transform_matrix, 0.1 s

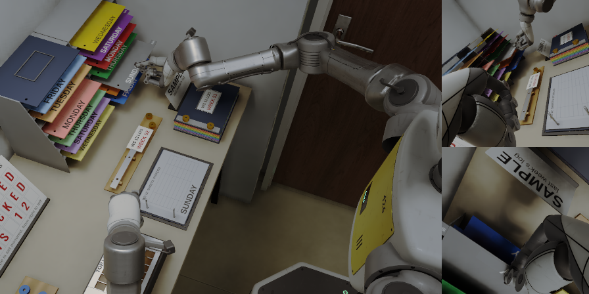R 818 -387 139, 99 1 -16, -16 0 -99, 0, tips 18 47 133, 18 57 135, 7 47 72, -11 44 63. L 618 89 160, 13 -23 -96, -49 83 -27, 0, tips 25 -66 95, 24 -60 110, 6 -43 69, -11 -41 63. Base. Camera 346 483 1128, 12 -56 -82, -95 -31 8
right matrix: 0.006 -0.163 0.987 0.818 -1.000 -0.005 0.005 -0.387 0.004 -0.987 -0.163 0.139; gripper: 0.000; thumb: 0.018 0.047 0.133; index: 0.018 0.057 0.135; middle: 0.007 0.047 0.072; ring: -0.011 0.044 0.063
left matrix: -0.864 -0.486 0.131 0.618 -0.504 0.832 -0.233 0.089 0.004 -0.267 -0.964 0.160; gripper: 0.000; thumb: 0.025 -0.066 0.095; index: 0.024 -0.060 0.110; middle: 0.006 -0.043 0.069; ring: -0.011 -0.041 0.063
base: 0.000 0.000 0.000

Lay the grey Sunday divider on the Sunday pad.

right matrix: 0.009 -0.144 0.990 0.766 -1.000 -0.002 0.008 -0.388 0.001 -0.990 -0.144 0.144; thumb: 0.023 0.087 0.109; index: 0.027 0.015 0.107; middle: 0.007 0.047 0.069; ring: -0.011 0.045 0.061
left matrix: -0.864 -0.487 0.132 0.618 -0.504 0.832 -0.233 0.089 0.004 -0.268 -0.963 0.161; thumb: 0.024 -0.065 0.104; index: 0.023 -0.051 0.075
